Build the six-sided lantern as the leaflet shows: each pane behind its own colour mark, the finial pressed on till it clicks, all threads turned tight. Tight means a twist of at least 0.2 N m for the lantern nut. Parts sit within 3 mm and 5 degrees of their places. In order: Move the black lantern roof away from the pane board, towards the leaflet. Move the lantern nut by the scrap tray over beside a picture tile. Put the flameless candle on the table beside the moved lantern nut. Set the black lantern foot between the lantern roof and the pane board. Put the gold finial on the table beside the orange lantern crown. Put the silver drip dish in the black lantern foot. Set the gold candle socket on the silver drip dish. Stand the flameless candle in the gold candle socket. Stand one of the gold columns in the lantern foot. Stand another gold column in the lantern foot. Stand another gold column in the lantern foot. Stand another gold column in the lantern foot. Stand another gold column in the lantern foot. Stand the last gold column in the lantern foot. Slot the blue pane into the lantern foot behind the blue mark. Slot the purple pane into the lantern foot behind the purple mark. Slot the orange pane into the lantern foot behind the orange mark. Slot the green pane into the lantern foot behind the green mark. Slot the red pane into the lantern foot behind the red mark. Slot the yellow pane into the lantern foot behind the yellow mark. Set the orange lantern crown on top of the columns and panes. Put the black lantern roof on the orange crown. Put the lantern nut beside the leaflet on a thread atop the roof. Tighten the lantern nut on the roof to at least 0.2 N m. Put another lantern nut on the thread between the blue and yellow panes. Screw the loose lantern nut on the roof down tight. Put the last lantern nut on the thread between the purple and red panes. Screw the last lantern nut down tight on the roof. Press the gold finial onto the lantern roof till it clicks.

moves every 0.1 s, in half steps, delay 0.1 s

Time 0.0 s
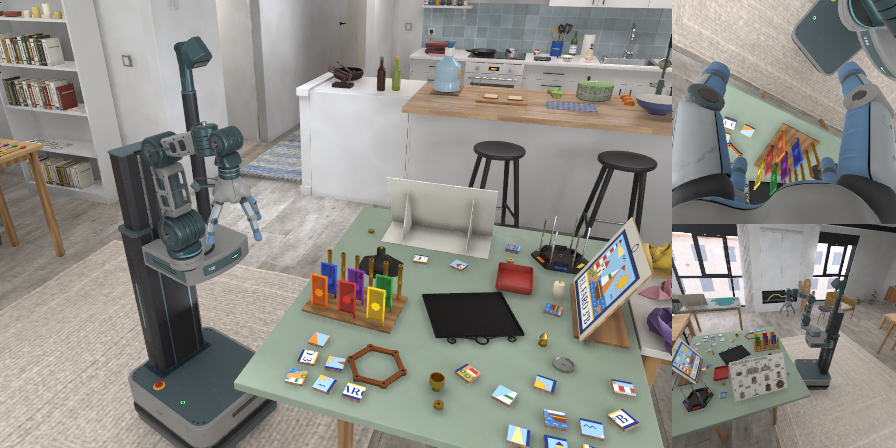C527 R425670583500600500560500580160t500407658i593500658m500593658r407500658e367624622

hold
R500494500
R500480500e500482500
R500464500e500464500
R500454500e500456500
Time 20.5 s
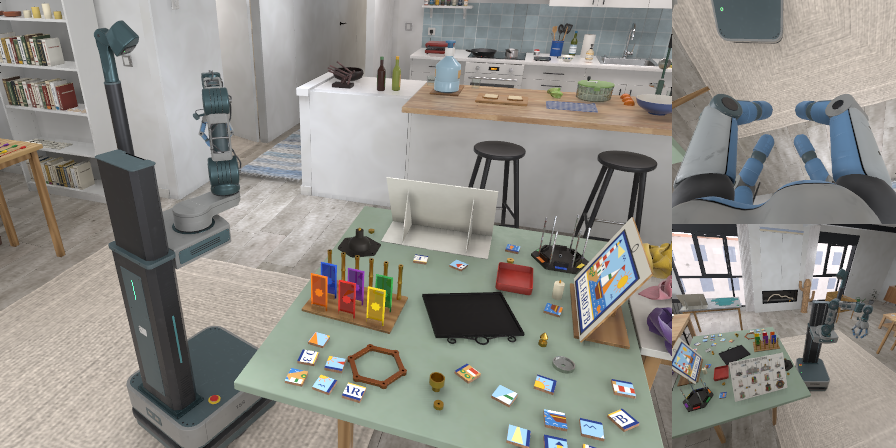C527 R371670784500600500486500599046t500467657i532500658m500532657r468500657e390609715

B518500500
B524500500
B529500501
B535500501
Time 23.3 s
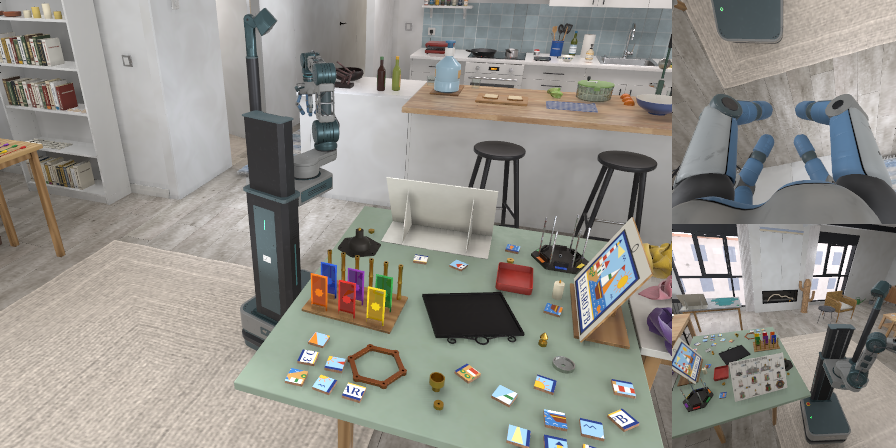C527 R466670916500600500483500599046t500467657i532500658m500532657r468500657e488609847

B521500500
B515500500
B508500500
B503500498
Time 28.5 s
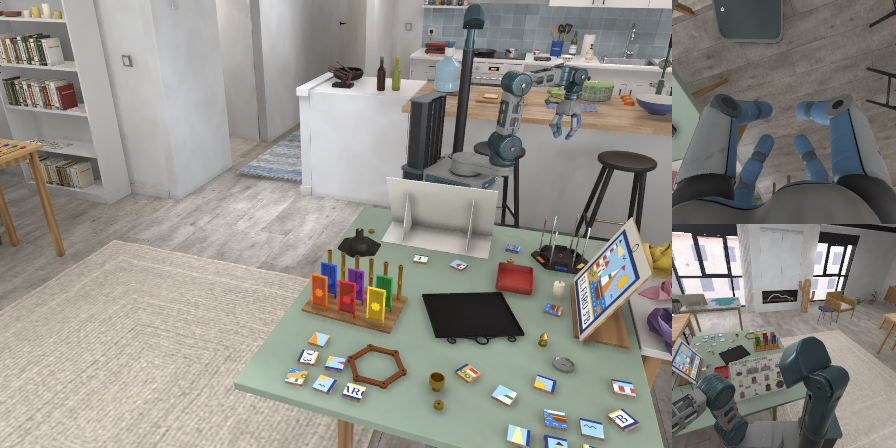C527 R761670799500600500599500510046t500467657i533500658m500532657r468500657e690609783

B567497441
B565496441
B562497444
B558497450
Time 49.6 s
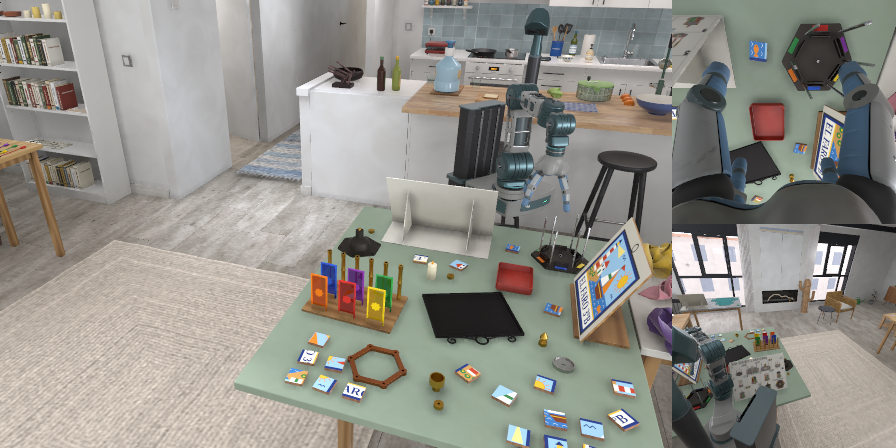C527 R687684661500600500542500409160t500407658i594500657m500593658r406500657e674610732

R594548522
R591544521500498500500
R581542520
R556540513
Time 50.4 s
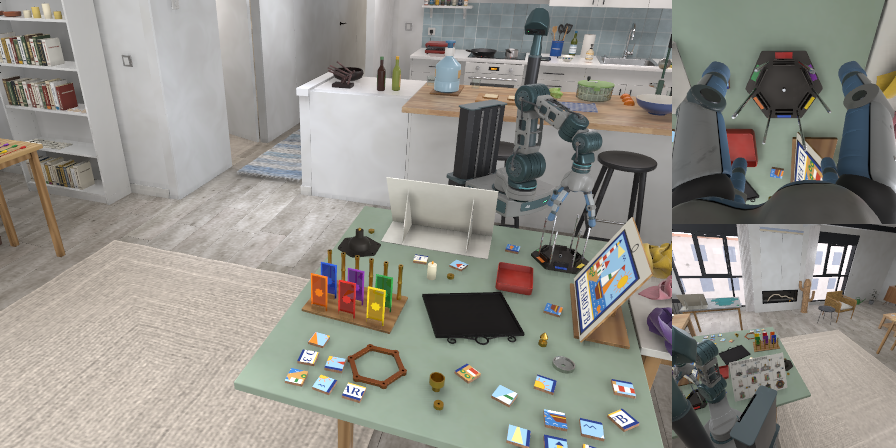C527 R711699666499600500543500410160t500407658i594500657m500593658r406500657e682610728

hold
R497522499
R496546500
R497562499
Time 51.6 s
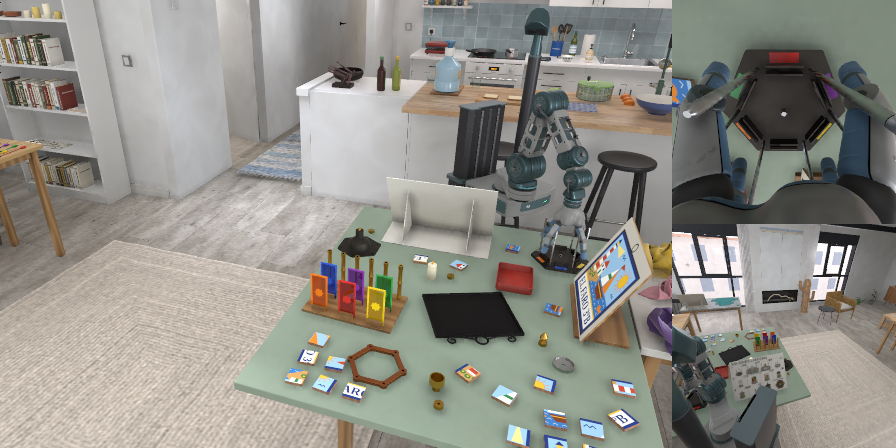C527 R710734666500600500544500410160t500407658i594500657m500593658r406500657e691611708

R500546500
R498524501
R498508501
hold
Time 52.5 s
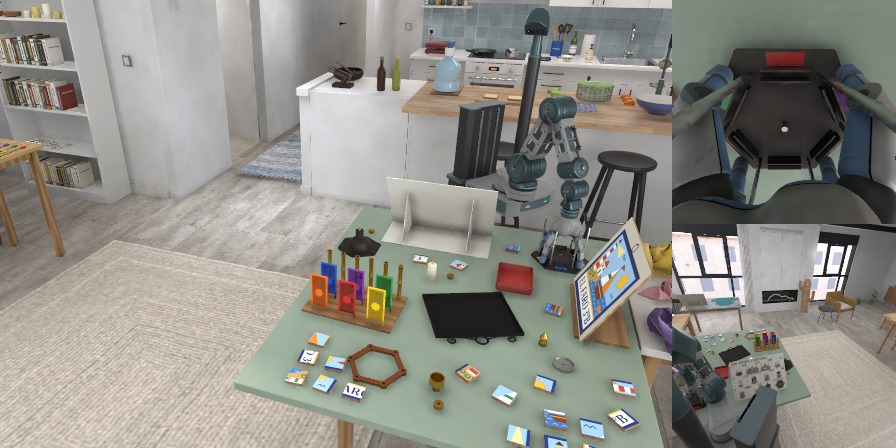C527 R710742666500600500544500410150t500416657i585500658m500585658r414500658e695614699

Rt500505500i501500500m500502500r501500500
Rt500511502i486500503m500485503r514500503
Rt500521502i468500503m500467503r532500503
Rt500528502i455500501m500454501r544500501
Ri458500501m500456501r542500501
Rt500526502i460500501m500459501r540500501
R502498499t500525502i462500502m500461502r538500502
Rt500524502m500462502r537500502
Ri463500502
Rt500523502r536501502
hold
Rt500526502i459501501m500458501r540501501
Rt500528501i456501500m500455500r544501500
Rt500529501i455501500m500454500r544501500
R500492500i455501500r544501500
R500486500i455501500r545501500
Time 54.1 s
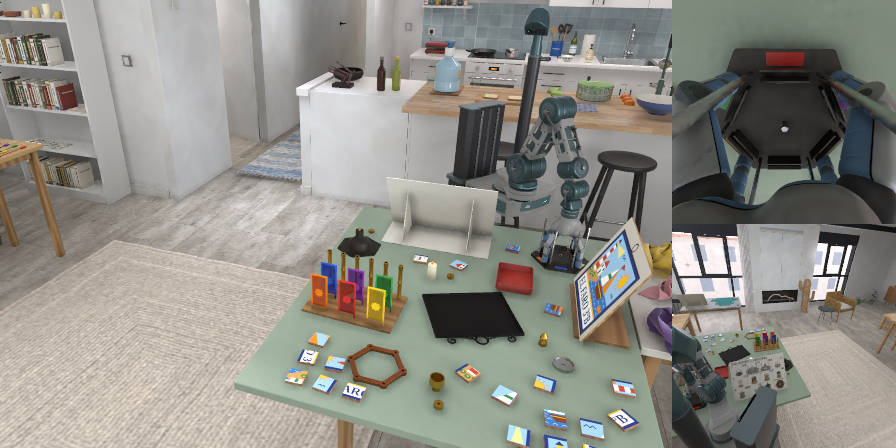C527 R710742666500600500544500410141t500421657i581500658m500582658r420500658e695614700

R500480500i455501500r545501500
R500474500
R500466500
R500460500
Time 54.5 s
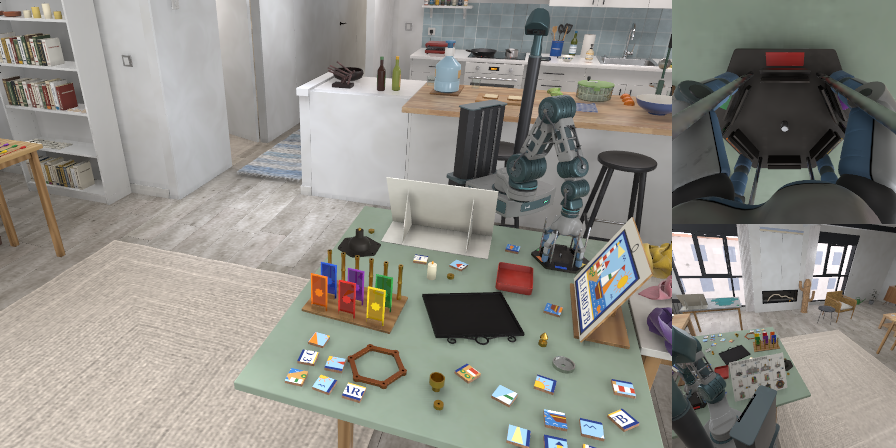C527 R710740666500600500544500410141t500421657i581500658m500582658r420500658e694613702

R500444500
R500446500
R500464500
hold
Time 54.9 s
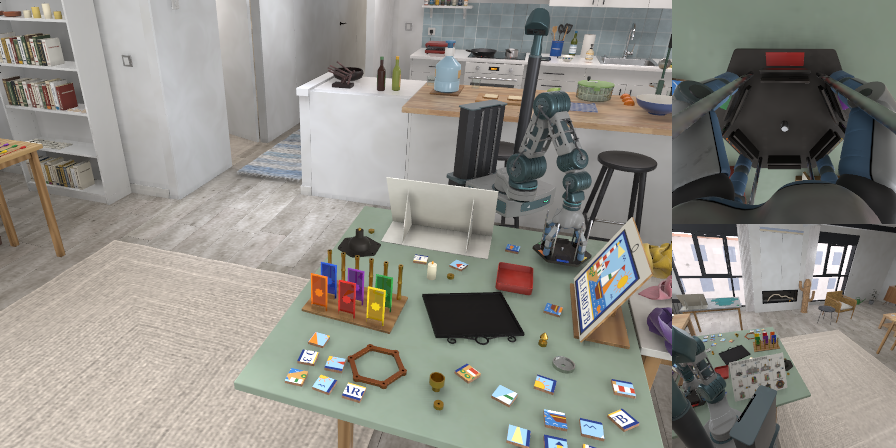C527 R710733666500600500544500410141t500421657i581500658m500582658r420500658e691611708

R500486500
hold
R499482503
R500464500
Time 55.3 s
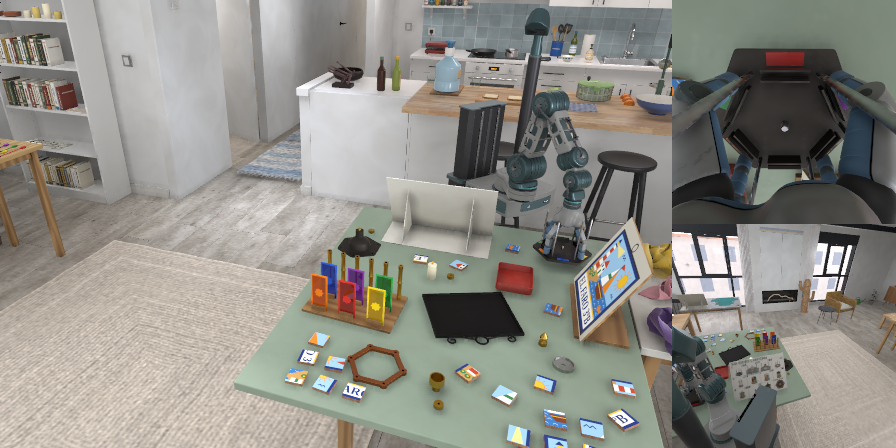C527 R710733666500600500544500410141t500421657i581500658m500582658r420500658e691611708

R500440500
R500420500e471494545
R499414503e469496546
R500410500e473498548
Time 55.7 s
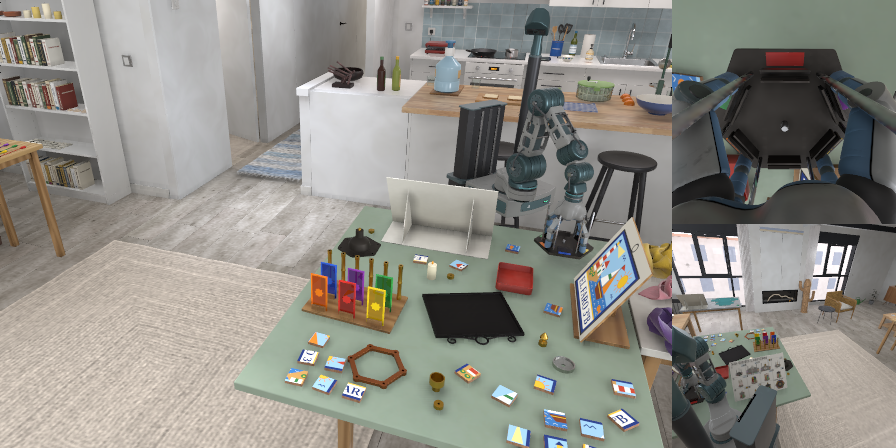C527 R710722666500600500544500410141t500421657i581500658m500582658r420500658e686609717

R501408502e477504548
R501408502
R498408501500500500500
R498408501
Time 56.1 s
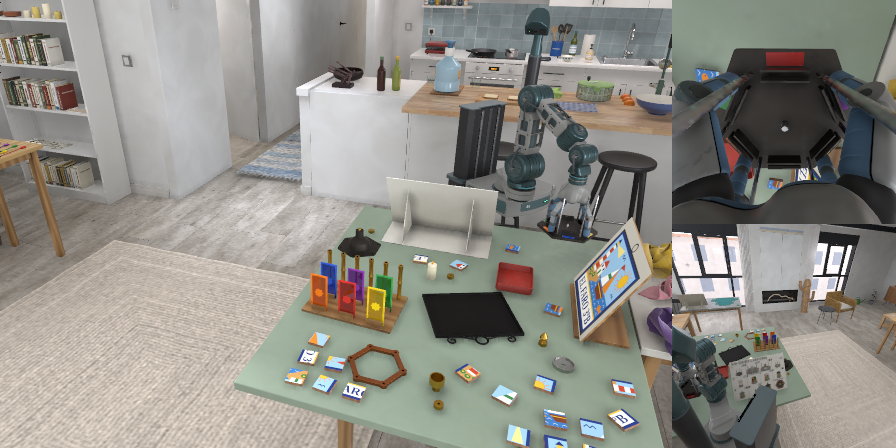C527 R710706666500600500544500410141t500421657i581500658m500582658r420500658e682609726

R500410500
R501410502
R500410500
R500410500
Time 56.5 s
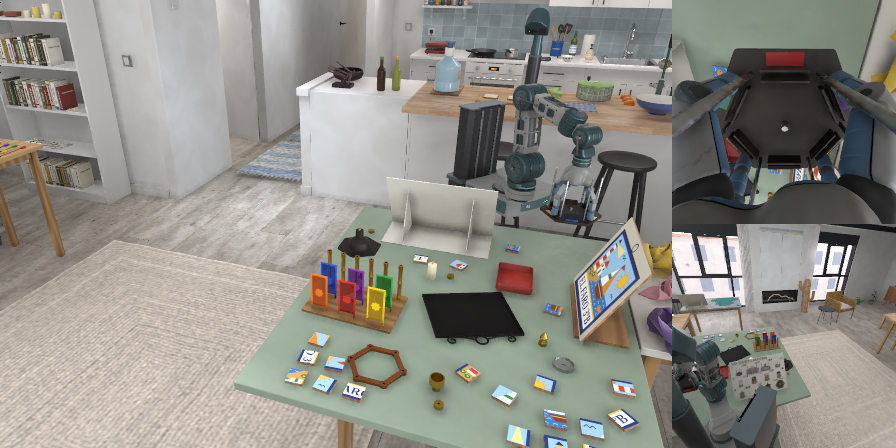C527 R710689666500600500544500410141t500421657i581500658m500582658r420500658e680610731

R500412500
R501412502500498500500
R501416502
R505432501
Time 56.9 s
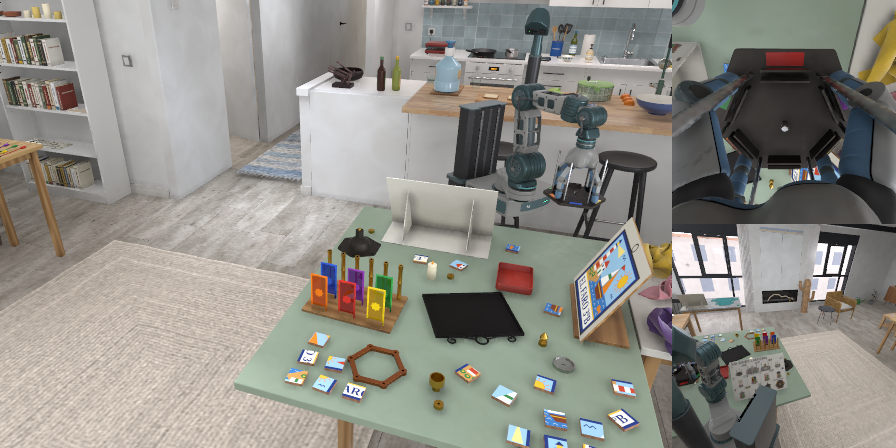C527 R710673666500600501544501410141t500421657i581500658m500582658r420500658e680610732

R508452502
R505472501
R503482501
hold
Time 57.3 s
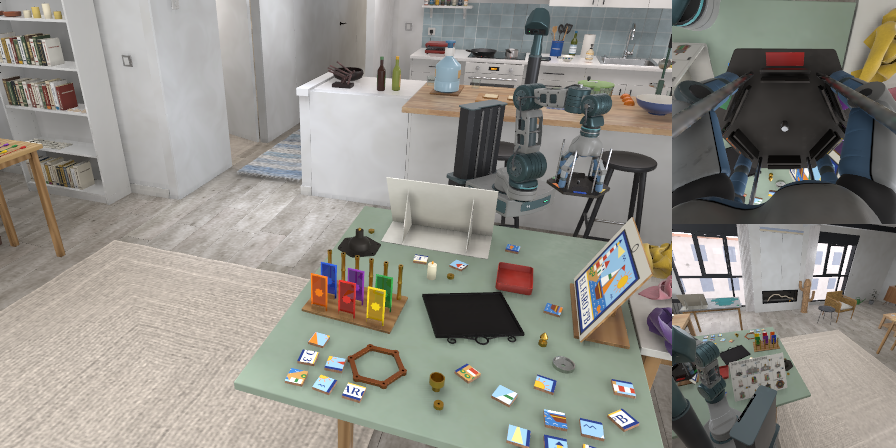C527 R711667666500600501544501410141t500421657i581500658m500582658r420500658e681610731

hold
E502500
E513500
E533501
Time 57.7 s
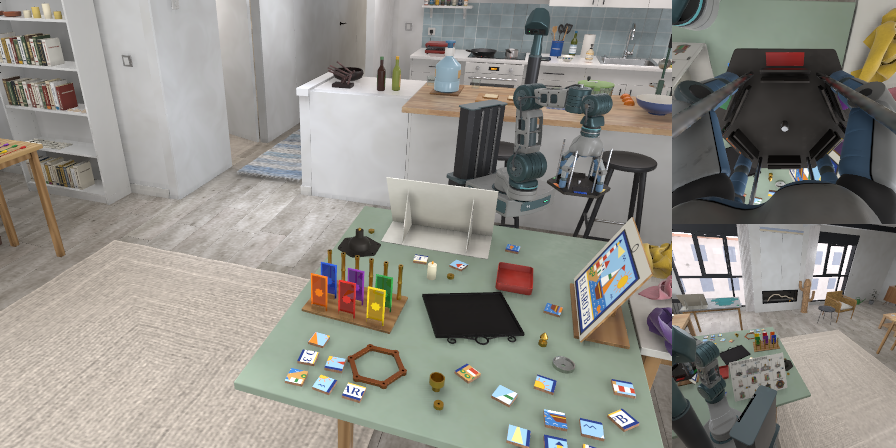C527 R711667666500600501544501410141t500421657i581500658m500582658r420500658e681610731

E560501
E589502
E615503
E636504
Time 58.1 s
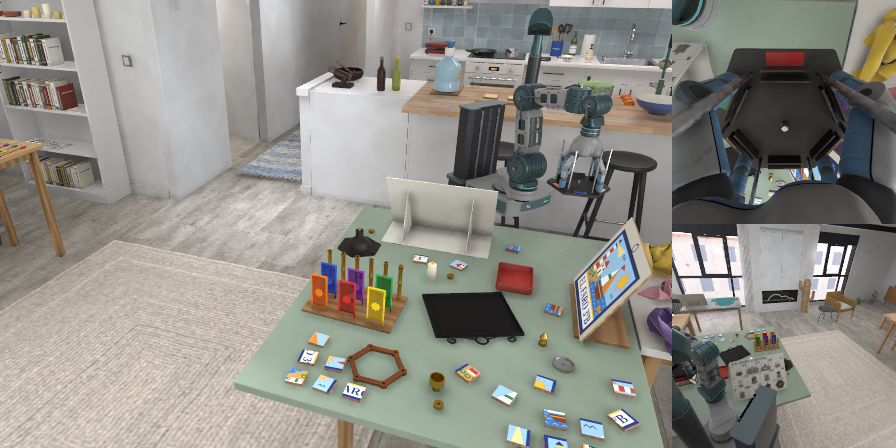C527 R711667666500600501544501410141t500421657i581500658m500582658r420500658e681610731

E653504
E663504
E667504
R499484504498500499500 E664504
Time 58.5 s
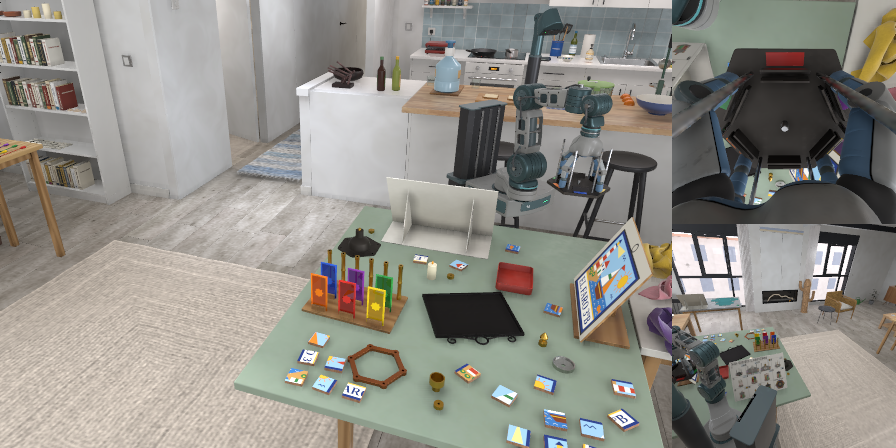C527 R711667666500600501544501410141t500421657i581500658m500582658r420500658e681610731

E654504
E638504
E617504
E592503
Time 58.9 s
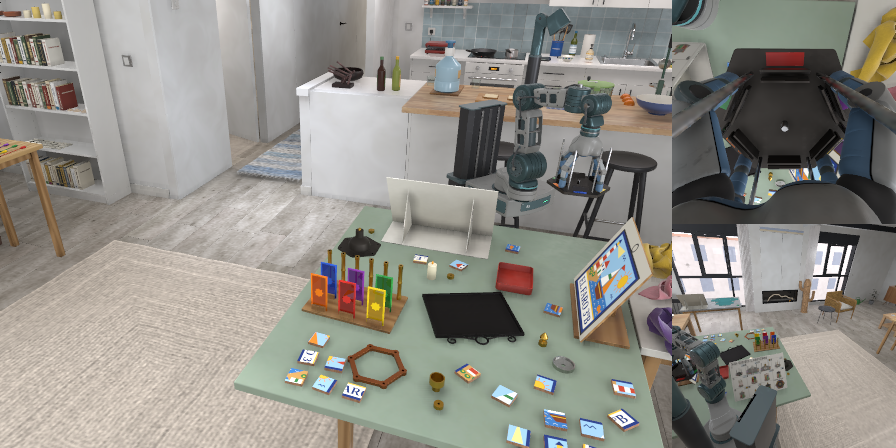C527 R711667666500600500544500410141t500421657i581500658m500582658r420500658e681610732

E563502
hold
hold
hold
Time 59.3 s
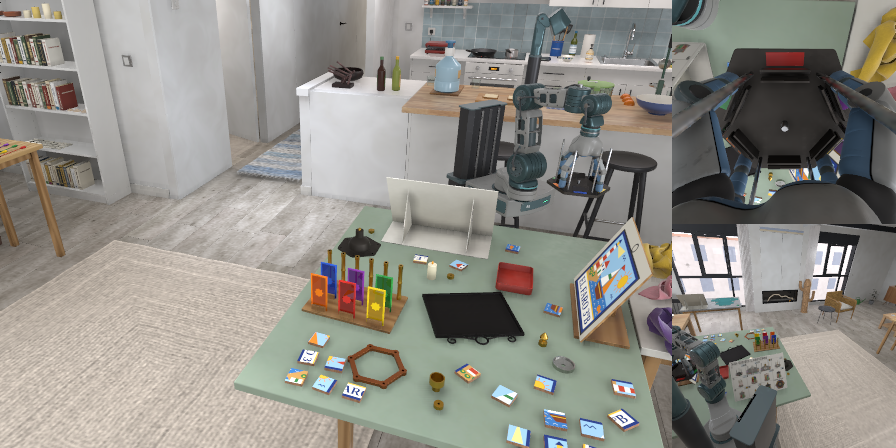C527 R711667666500600500544500410141t500421657i581500658m500582658r420500658e681610731

hold
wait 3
B500500499
B498500494
B495500487
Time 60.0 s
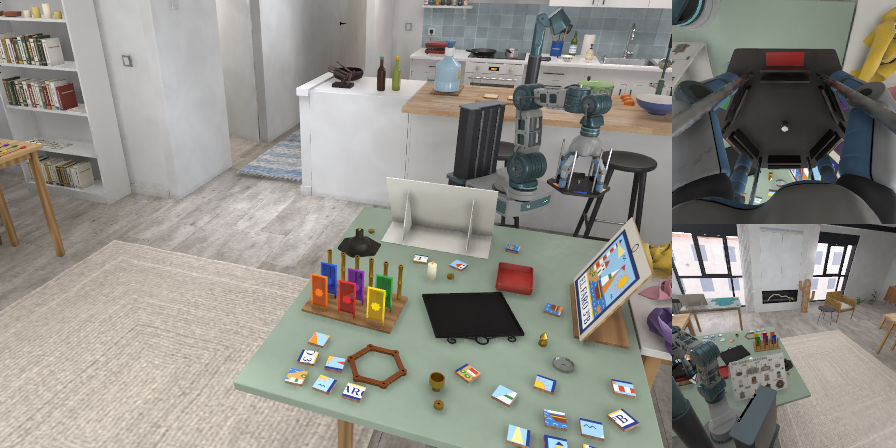C527 R711667666500600500544500410141t500421657i581500658m500582658r420500658e680610732

B491500478
R497486503 B488500470
R497488503 B486500463
B484501456
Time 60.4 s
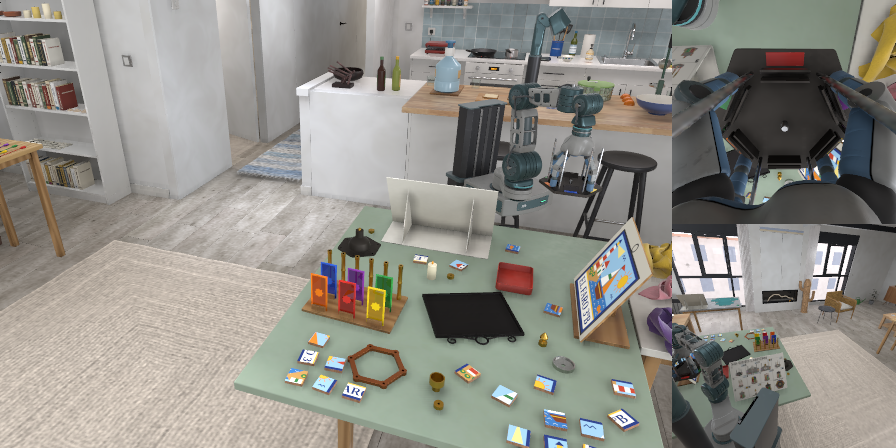C527 R701667668500600500538500407141t500421657i581500658m500582658r420500658e674610736

R499486502 B481501450
B478501445
B476501440
B474502434
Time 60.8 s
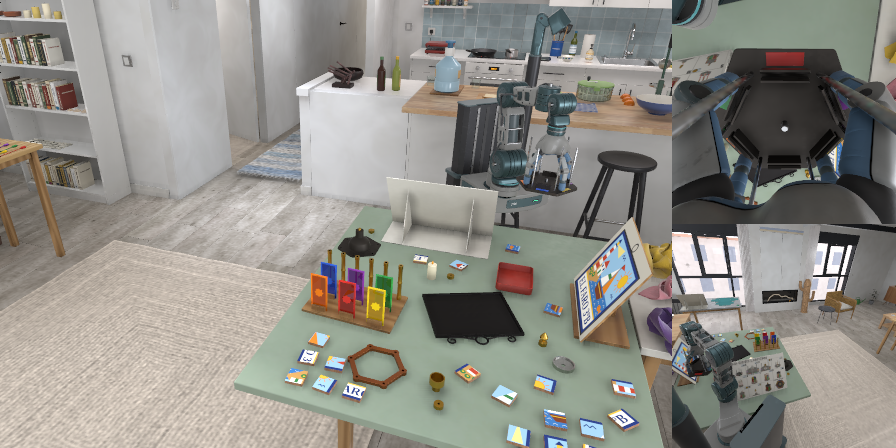C527 R679667674500600500522500403141t500421657i581500658m500582658r420500658e664610746

R499486503 B472502429
B471502426
R500484504 B470502424
B469502421
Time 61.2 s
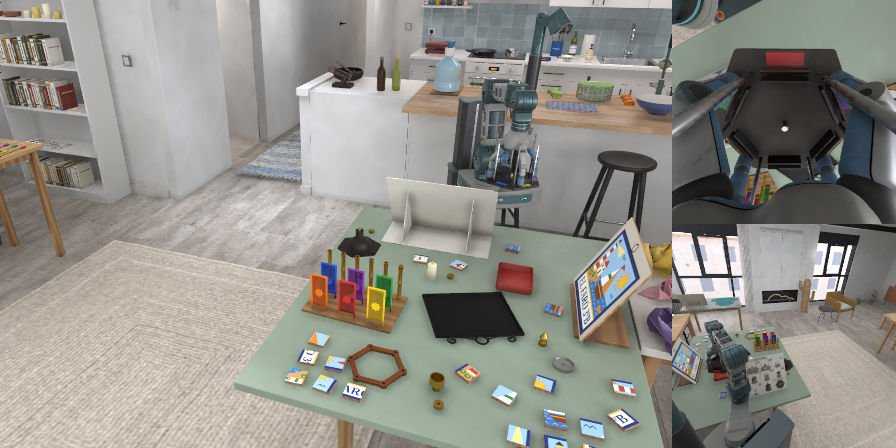C527 R651667688500600500500500400141t500421657i581500658m500582658r420500658e652610763

B468503420
B468503418
B468503420
B469503422
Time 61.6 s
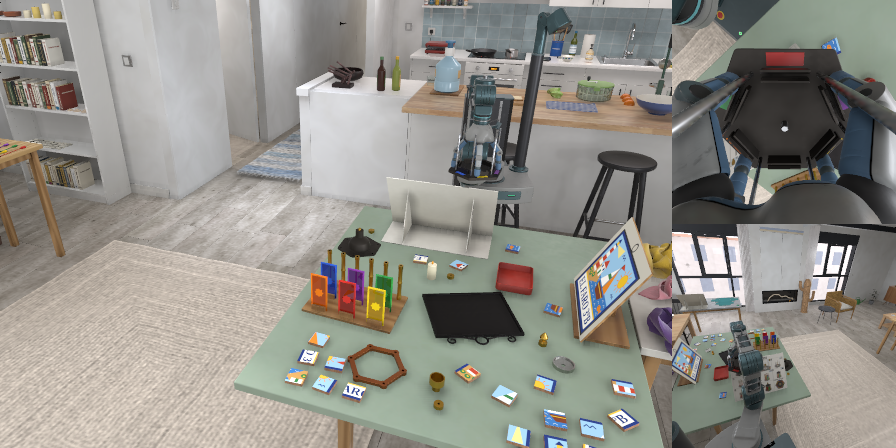C527 R624667712500600500475500403141t500421657i581500658m500582658r420500658e644610784

B469503423
B470503425
B471502428
B473502431
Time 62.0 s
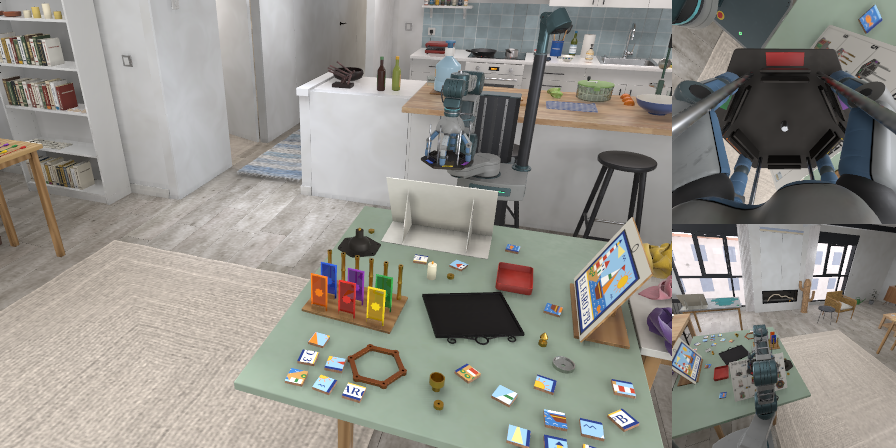C527 R605667740500600500453500412141t500421657i581500658m500582658r420500658e642610805

B474502434
B476502439
B478502446
B481502452
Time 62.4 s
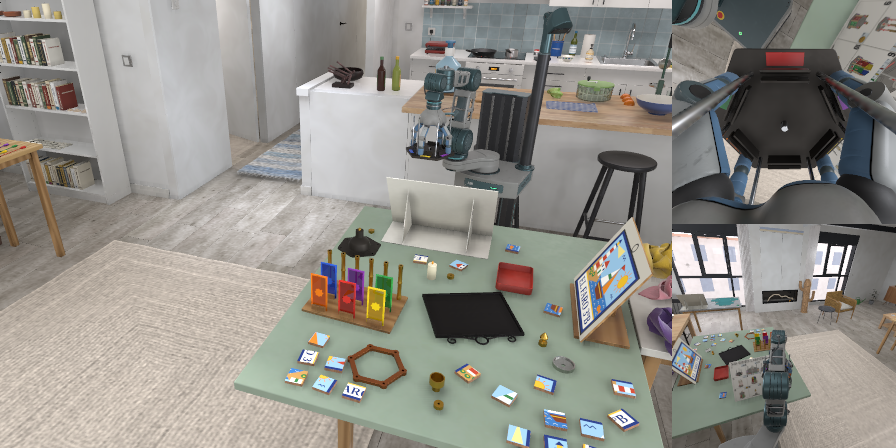C527 R595667766500600500436500423141t500421657i581500658m500582658r420500658e643610822

B483501458
B486501465
B489501470
B492501477
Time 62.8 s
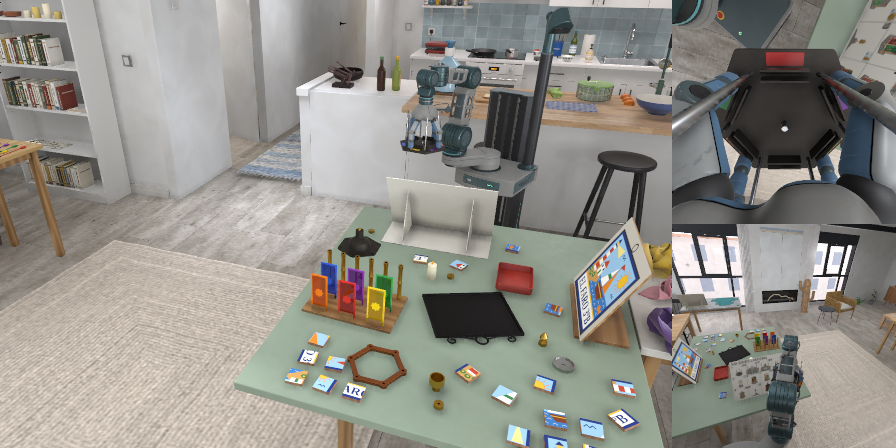C527 R592667783500600500427500431141t500421657i581500658m500582658r420500658e646610831

R502486498 B495501485
B498501493
B500501494
B503501489
